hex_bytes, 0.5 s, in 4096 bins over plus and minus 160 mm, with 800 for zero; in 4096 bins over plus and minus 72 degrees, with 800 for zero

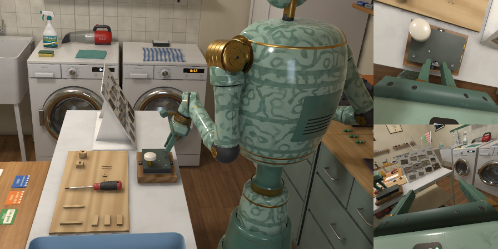R 376 714 1834, -93 14 35, 35 1 94, 110. L -24 803 1539, -38 92 -5, -14 -1 99, 25. Base. Camera 910, 3 41 91, 100 -6 0

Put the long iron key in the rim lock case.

8008008008008008000007EB7FE82F7F87F87FCA2C800800800
